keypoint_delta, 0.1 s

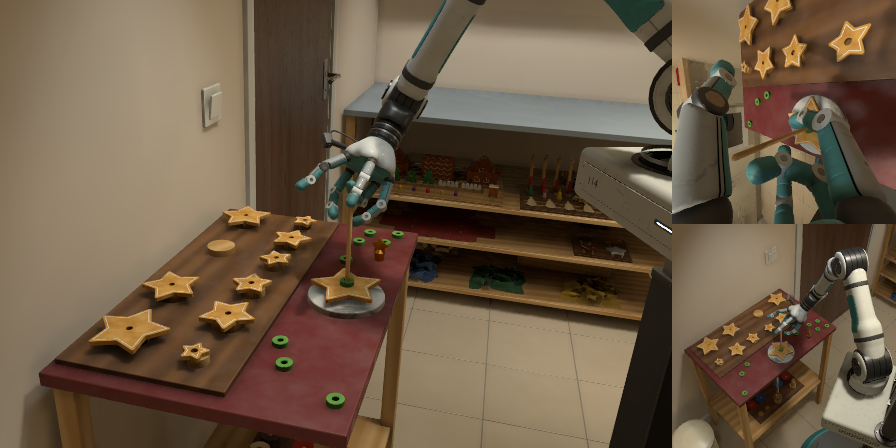R 30 414 1052, -43 71 -56, 82 57 9, 76, tips 0 -93 146, 23 -8 147, -12 -17 93, -14 20 147, -86 -28 147. Base. Camera 566, 1 38 92, 100 -4 0

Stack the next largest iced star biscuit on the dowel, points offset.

R472491503490490506487496495t500500500i500500500m500500500r499500500l500500500
